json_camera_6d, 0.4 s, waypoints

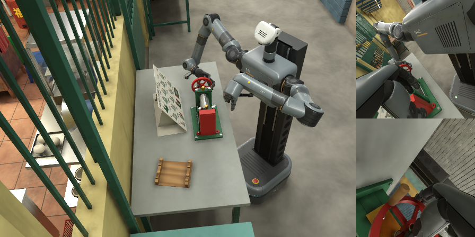R 184 -219 2112, 7 73 -68, 97 11 21, 80, tips 17 -1 125, 28 96 126, 6 94 125, -14 43 56. L 285 -75 1671, 8 68 73, 2 73 -68, 42, tips 17 -17 123, 26 -76 125, 6 -77 124, -13 -40 67. Base. Camera 1547, -9 -68 -73
{"right": {"position": [0.184, -0.219, 2.112], "rotation": [-0.228, 0.679, 0.698, 0.971, 0.109, 0.211], "gripper": 0.080, "thumb": [0.017, -0.001, 0.125], "index": [0.028, 0.096, 0.126], "middle": [0.006, 0.094, 0.125], "ring": [-0.014, 0.043, 0.056]}, "left": {"position": [0.285, -0.075, 1.671], "rotation": [0.996, -0.073, -0.047, 0.021, 0.730, -0.684], "gripper": 0.042, "thumb": [0.017, -0.017, 0.123], "index": [0.026, -0.076, 0.125], "middle": [0.006, -0.077, 0.124], "ring": [-0.013, -0.040, 0.067]}, "base": [0.000, 0.000, 0.000]}

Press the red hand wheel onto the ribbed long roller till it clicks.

{"right": {"position": [0.186, -0.217, 2.110], "rotation": [-0.230, 0.676, 0.700, 0.971, 0.109, 0.214], "gripper": 0.065, "thumb": [0.016, 0.027, 0.126], "index": [0.028, 0.084, 0.129], "middle": [0.006, 0.073, 0.122], "ring": [-0.013, 0.042, 0.056]}, "left": {"position": [0.285, -0.076, 1.671], "rotation": [0.996, -0.073, -0.047, 0.021, 0.730, -0.683], "gripper": 0.042, "thumb": [0.017, -0.016, 0.123], "index": [0.026, -0.076, 0.125], "middle": [0.006, -0.077, 0.124], "ring": [-0.013, -0.040, 0.066]}, "base": [0.000, 0.000, -0.001]}
